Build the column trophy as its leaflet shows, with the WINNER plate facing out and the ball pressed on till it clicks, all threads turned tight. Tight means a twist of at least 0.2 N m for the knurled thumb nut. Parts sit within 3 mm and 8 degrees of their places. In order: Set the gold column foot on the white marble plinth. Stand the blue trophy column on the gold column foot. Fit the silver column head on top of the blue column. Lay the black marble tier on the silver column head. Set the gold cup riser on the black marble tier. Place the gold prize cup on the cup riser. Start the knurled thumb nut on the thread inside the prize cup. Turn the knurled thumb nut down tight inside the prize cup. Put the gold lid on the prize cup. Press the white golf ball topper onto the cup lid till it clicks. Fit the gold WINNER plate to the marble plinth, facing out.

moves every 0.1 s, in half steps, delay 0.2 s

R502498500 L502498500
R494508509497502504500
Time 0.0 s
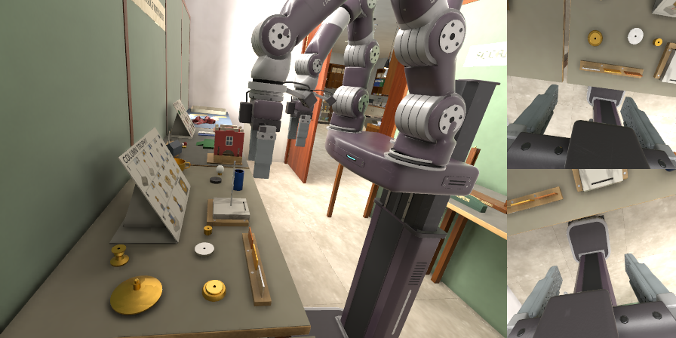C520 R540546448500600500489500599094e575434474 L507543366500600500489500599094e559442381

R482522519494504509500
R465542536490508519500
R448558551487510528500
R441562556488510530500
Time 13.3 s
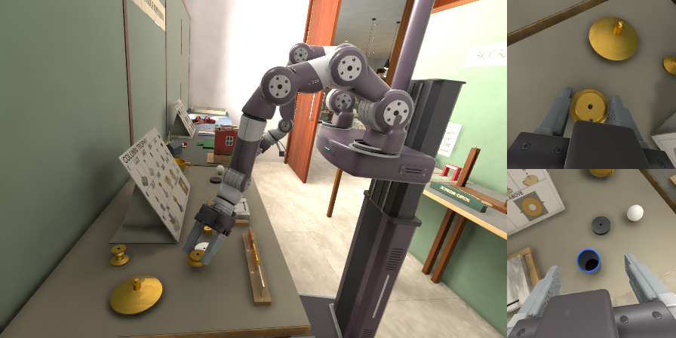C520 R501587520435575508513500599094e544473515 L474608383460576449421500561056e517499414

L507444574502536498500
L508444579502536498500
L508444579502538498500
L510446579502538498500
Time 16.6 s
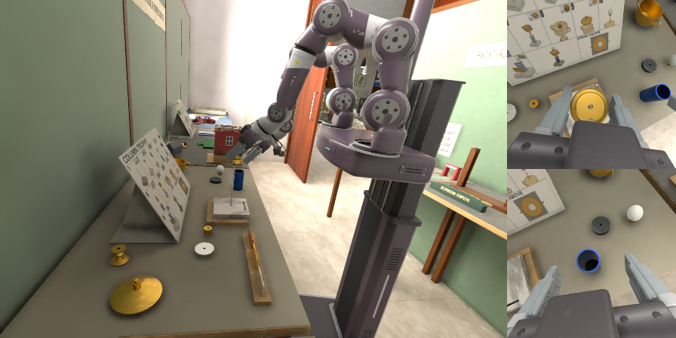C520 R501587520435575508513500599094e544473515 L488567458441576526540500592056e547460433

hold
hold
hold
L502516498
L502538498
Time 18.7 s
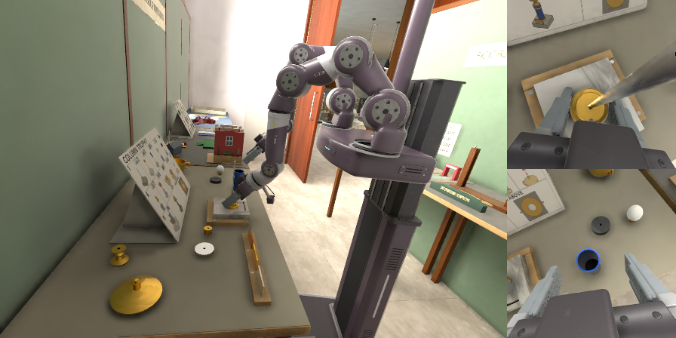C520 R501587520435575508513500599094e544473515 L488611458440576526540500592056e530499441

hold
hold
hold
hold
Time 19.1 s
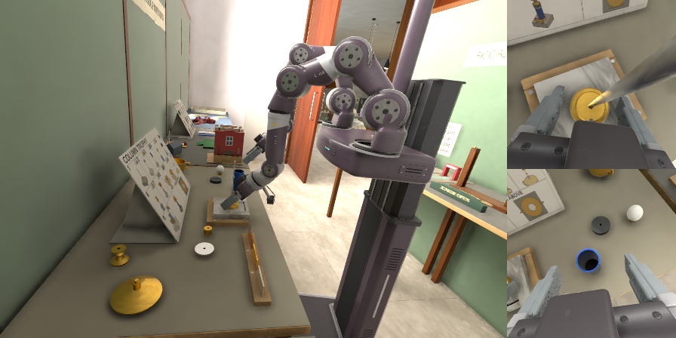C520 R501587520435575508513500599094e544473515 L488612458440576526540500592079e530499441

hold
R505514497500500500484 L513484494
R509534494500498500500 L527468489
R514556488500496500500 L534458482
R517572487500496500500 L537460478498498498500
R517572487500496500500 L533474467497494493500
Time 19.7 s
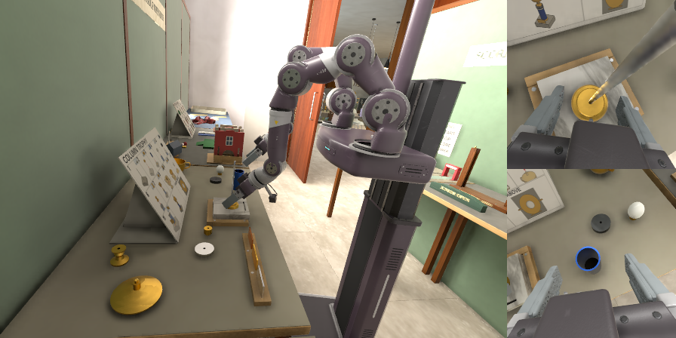C520 R502591519435576508512500599094e541480515 L491607457440576526540500592079e532494440

R515562486500496500500 L524492458496492489500
R512544490500496500500 L515506444493486482500
R509528494 L507512432492482476500
R507512497 L491508429491478472500
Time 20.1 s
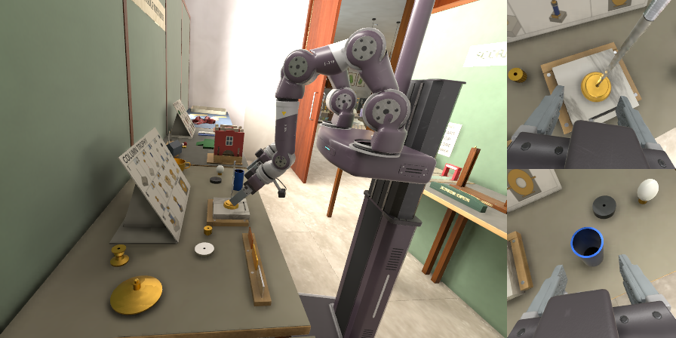C520 R505606517435576506509500600078e537494514 L497604450444580522536500593079e532488435

L479502429491478472500
L466494433493478472500
L458492431493476470500
L456490431494478468500
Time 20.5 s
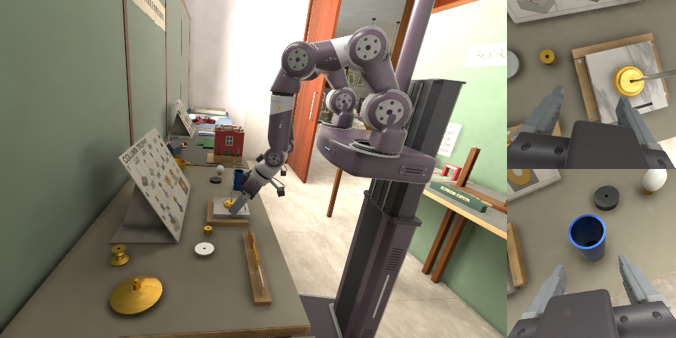C520 R506608516435576505508500600078e536496514 L493605434460591509520499598079e528484427

L456488431496478469500
L456488429496478469500
L456488429498480469500
L459486433499482471500
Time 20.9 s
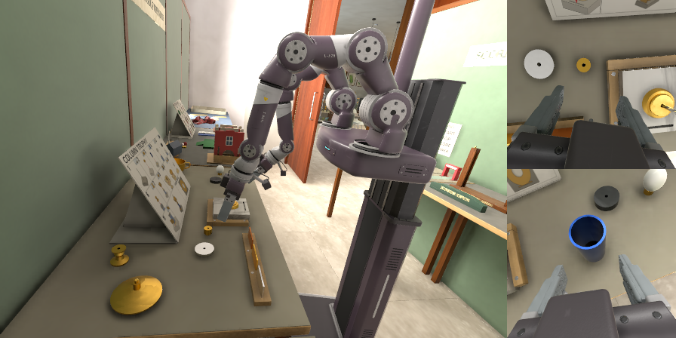C520 R506608516435576505508500600078e536495514 L484603420481598501504500600079e523483418

L467488445500486476500
L477492461499490482500
L486494475500494490500
R502498500 L494496489499498496500
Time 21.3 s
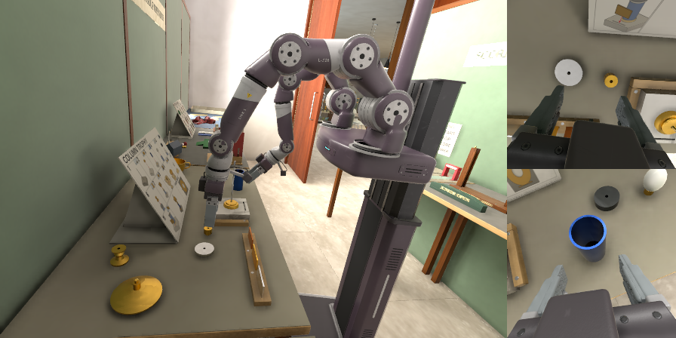C520 R506608516435576506508500600078e536495514 L478601409497600501494499600079e518487411

hold
hold
hold
hold
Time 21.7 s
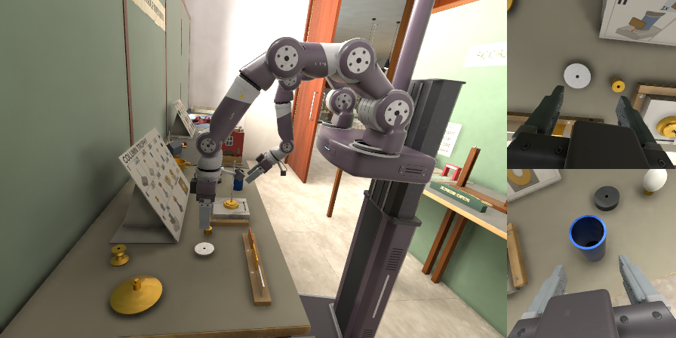C520 R506608516435576506508500600078e536495514 L476601407501600500493500600079e517488410

R487506504
R472514509
R464516510
R464516508
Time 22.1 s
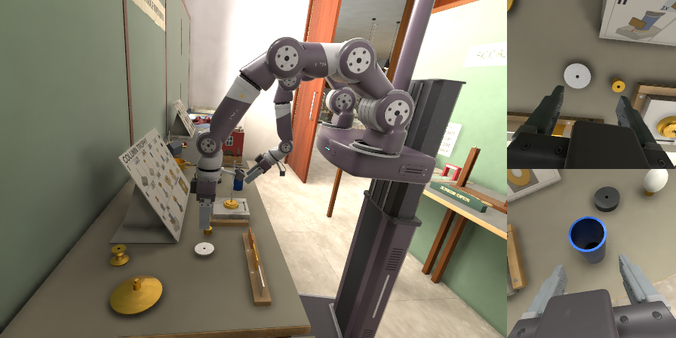C520 R503610517435576506508500600078e535497515 L476601407501600500493500600079e517488410

R464514506
R467514504
R471510503
R480508500
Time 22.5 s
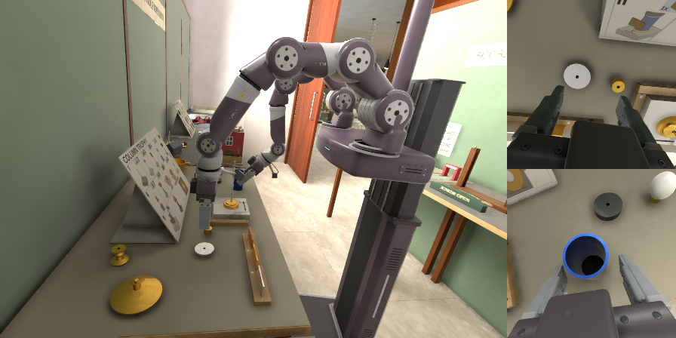C520 R494614518435576505508500600078e533500516 L476601407501600500493500600079e517488410

R488504500
hold
hold
R504498501500500500460
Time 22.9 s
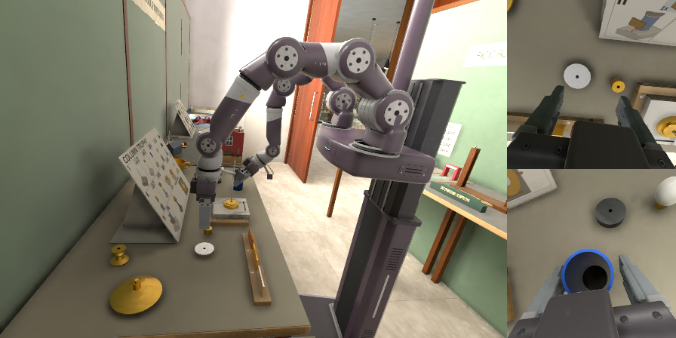C520 R491615518435576505508500600078e532502516 L476601407501600500493500600079e517488410

R502498500500500500460
R502498500500500500460
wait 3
R502498500500500500460
R502498500500500500490
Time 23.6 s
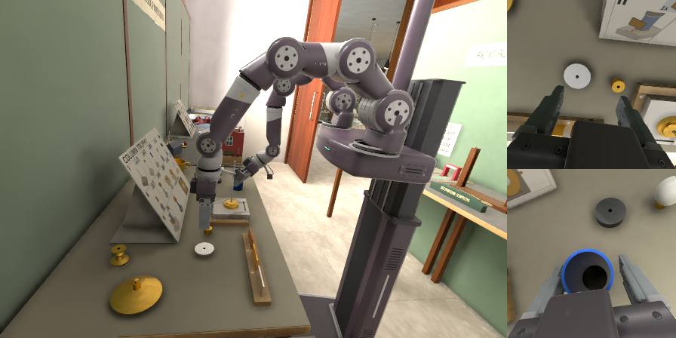C520 R492615518435576505508500600054e532502516 L476601407501600500493500600079e517488410

R502498500500500500490
R502498500500500502490
hold
R502498498500500500500
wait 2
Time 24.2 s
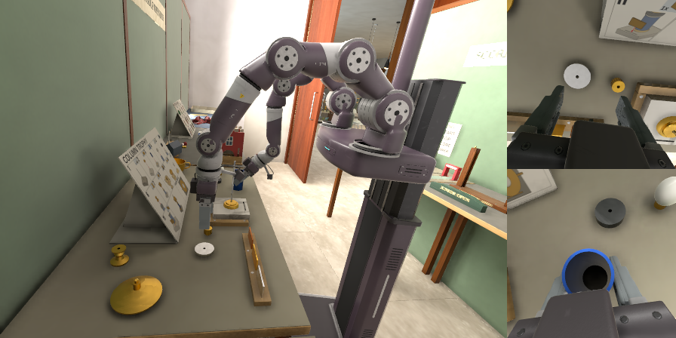C520 R492615519435575505508500600053e532502516 L476601407501600500493500600079e517488410

hold
R502478500
R501454496500498500500
R500430480500494500500
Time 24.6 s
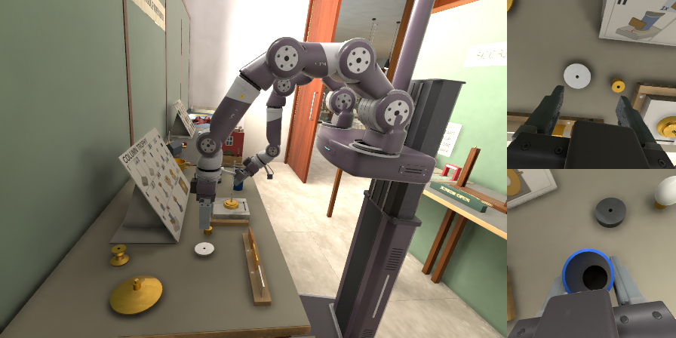C520 R492614518435576505508500600053e532500516 L476601407501600500493500600079e517488410

R499420461500490500500
R497416440500484500500
R496418424500478502500
R496420414500474502500
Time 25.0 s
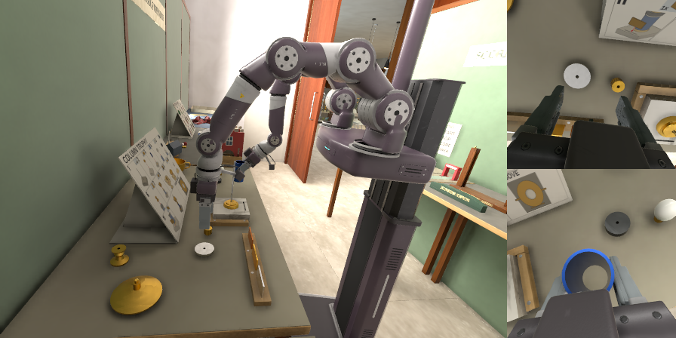C520 R491596509435576500500500600053e536485511 L476601407501600500493500600079e517488410

R496420412500474500500
R496418412498474500500
R496418412498476500500
R498420414498476500500
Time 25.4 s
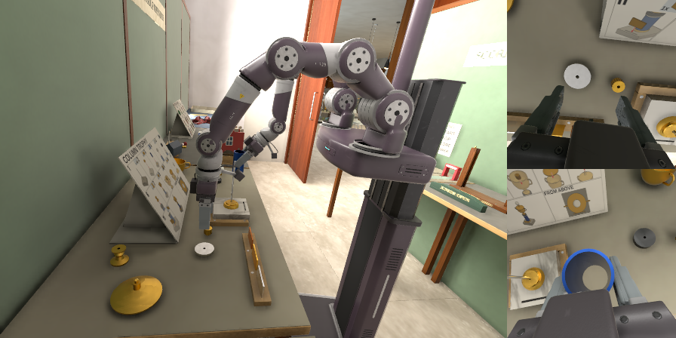C520 R490580492435576489482500598053e543470502 L476601407501600500493500600079e517488410

R498420414500476500500
R498418414500476500500
R496420414498478500500
R498428422498480500500
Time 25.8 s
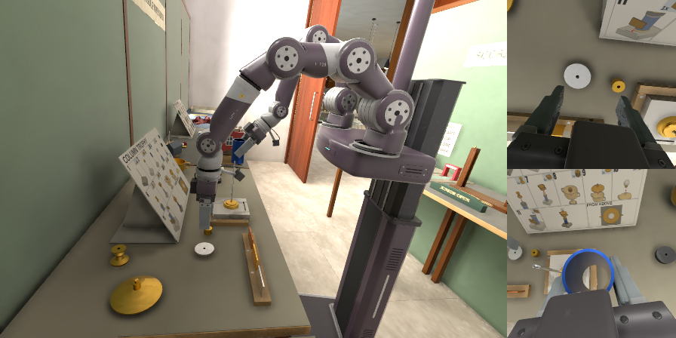C520 R490566476438576480469499595053e553458497 L476601407501600500493500600079e517488410

R499440431500484500500
R499462439500486500500
R498484445498486500500
R499510459498490500500
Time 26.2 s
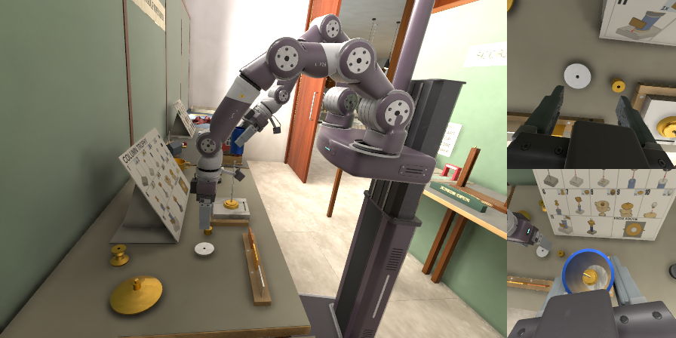C520 R489554462441576473458499591053e558452494 L476601407501600500493500600079e517488410

R500532476
R502558490500498502500
R502578498
R502588500
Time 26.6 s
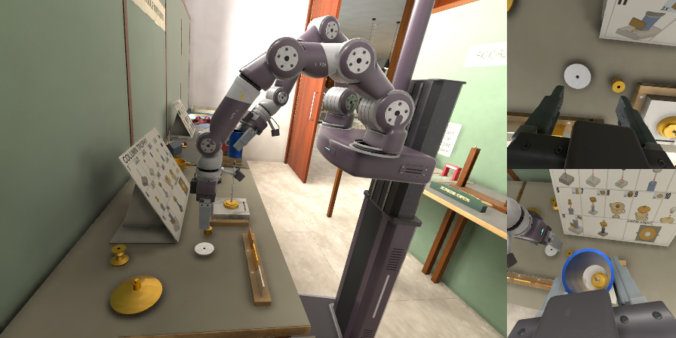C520 R488563456442576470454500589053e554457490 L476601407501600500493500600079e517488410

R502592500
R504592501
R504590503
R504586503
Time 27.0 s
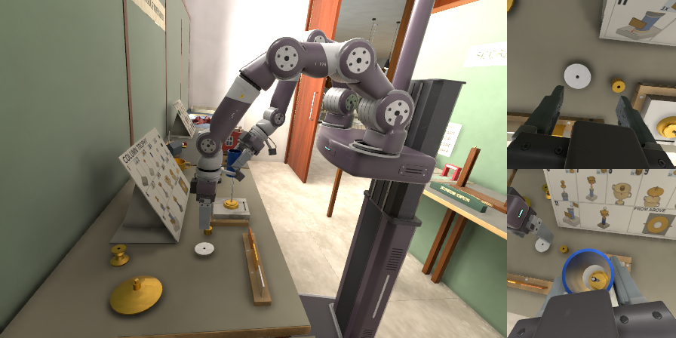C520 R488580455442576470454500589053e544471485 L476601407501600500493500600079e517488410

R504582503
R504560501
R504538503
R504518503
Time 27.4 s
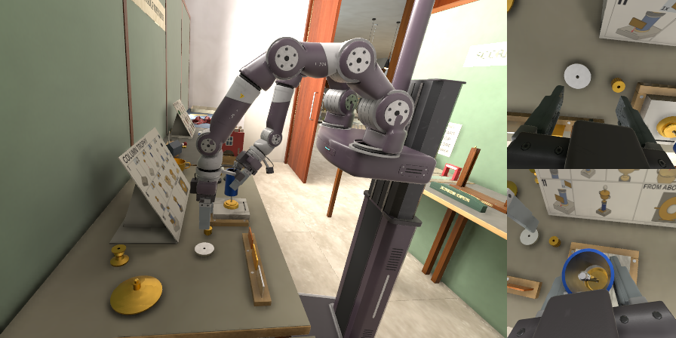C520 R488597456442576470454500589053e538485482 L476601406501600500493500600079e517488410

hold
hold
hold
hold
hold
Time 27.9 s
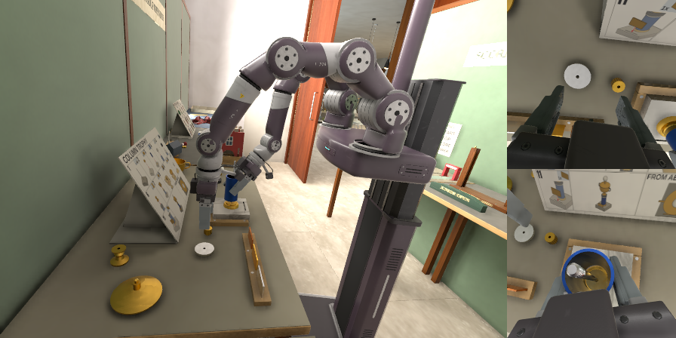C520 R489599456442576470454500589053e537487481 L476601406501600500493500600079e517488410

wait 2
R502496502
hold
R502498502
hold
R502500500
R506506503
R507514503
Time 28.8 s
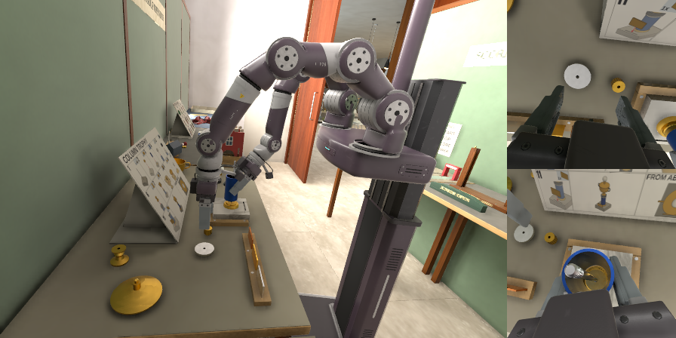C520 R488599456442576470454500589053e537487482 L476601407501600500493500600079e517488410

R506516503
R504514503
R502512502
R502512502
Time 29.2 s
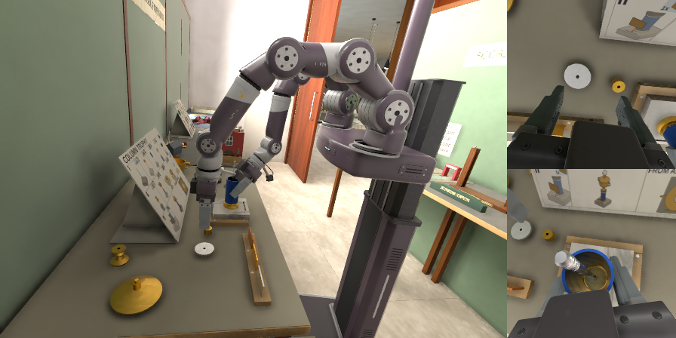C520 R489602456442576470454500589053e536490481 L476601406501600500493500600079e517488410

hold
hold
R504500501
hold
hold
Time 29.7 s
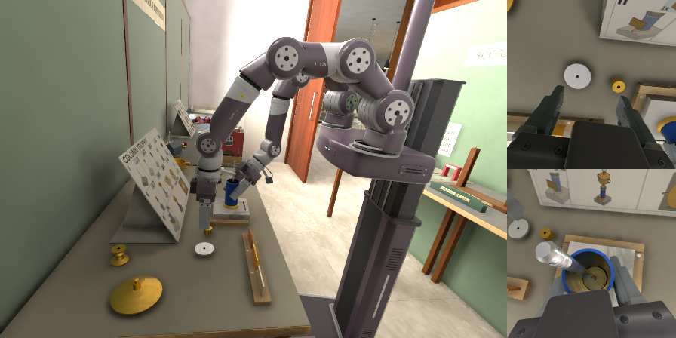C520 R489603456442575470454500589053e536492481 L476601407501600500493500600079e517488410

hold
R502500502500500500525
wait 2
R502498500
hold
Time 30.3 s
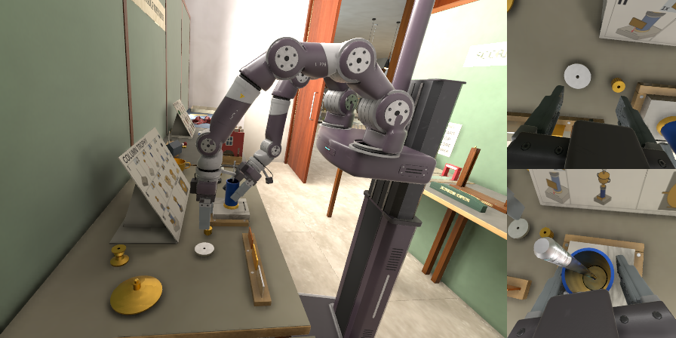C520 R489604456442575470454500589078e536492481 L476601407501600500493500600079e517488410

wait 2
R517486509 L502504498500492500497
R534474516 L503512494500484500500
R546462525 L506520491500476500500
R552460528 L506526489500468500500
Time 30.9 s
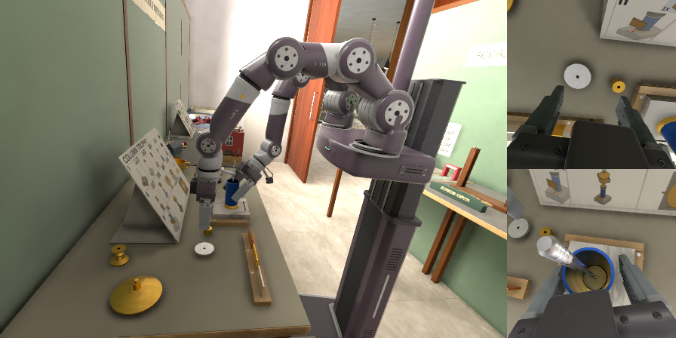C520 R491602457442575470454500589078e537489482 L476602406501600500489500599076e517489410

R545472531501502496500 L506530487500464500500
R530492534503504493500 L505532485500464502500
R516516546506508489500 L505532485500464502500
R505534558507514483500 L505530487500464500500
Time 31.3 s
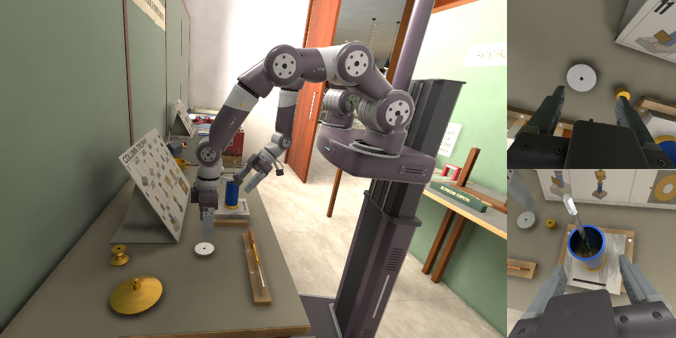C520 R501596464443577471455500589078e541482485 L477609403501600501464500593076e516494408

R495534568508520479500 L504526489500468500500
R486526577508524477500 L504522491500474500500
R476512583509526475500 L505516493500480502500
R469502588509526473500 L505508495500488502500
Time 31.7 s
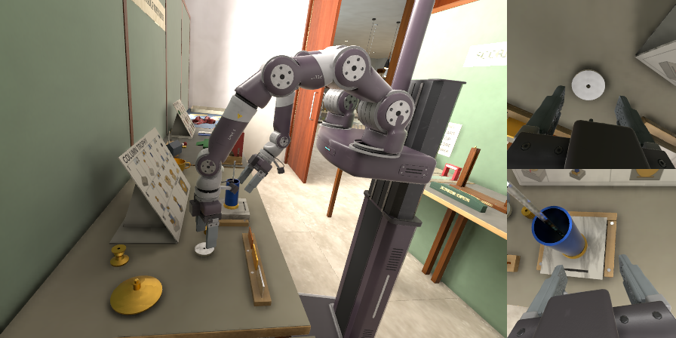C520 R500602475450584481465501594078e536484491 L477614400501600501445500583076e515499406

R465496587509526473500 L504504499500494500500
R466494585507526473500 L502500500
R468494575504524476500
R472494564504520480500
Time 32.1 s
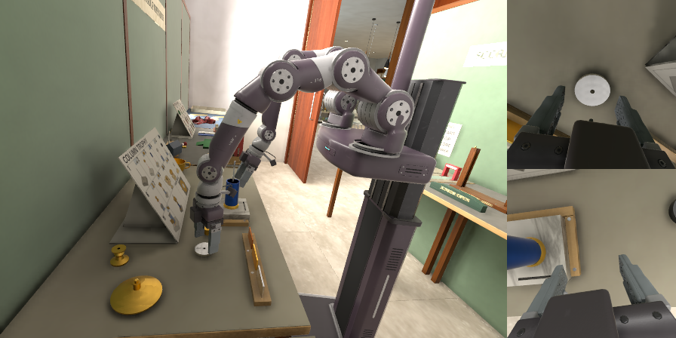C520 R493603495467594494484501599078e531481501 L478616400501600501438500579076e515500405

R477494559503516482500
R479492549503512486500
R485494538500510490500
R489496528501508492500
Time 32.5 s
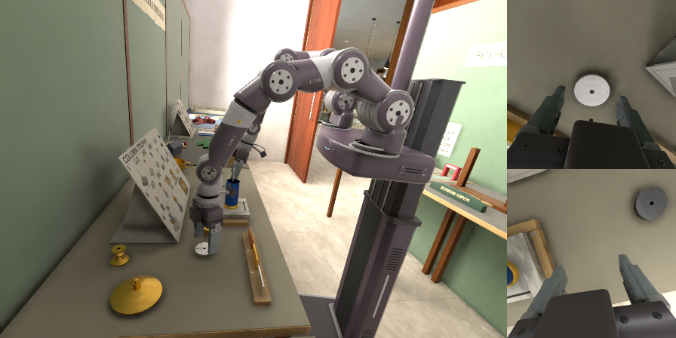C520 R487602506479598499496500600078e527481508 L478616400501600501438500579076e515500405

R492496523501506494500
R496498520499506494500
R496498522499506494500
R492498523499506494500
